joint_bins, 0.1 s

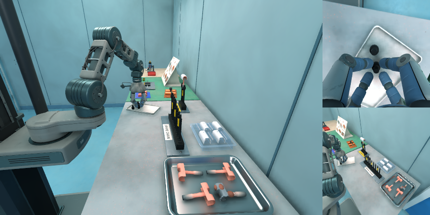R joints -5 -58 33 95 0 52 13, 410 392 37, 0 0 -100, 63 78 0, 24, tips 0 -22 157, 22 0 157, 0 21 158, -22 0 157. Torso joints 535. Base. Camera 446 -592 435, 11 91 -40, 99 -12 0

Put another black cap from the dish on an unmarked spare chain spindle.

128 128 128 128 128 128 128 26 128 129 128 127 128 128 128 126 128 130 128 128 128 128 128 128
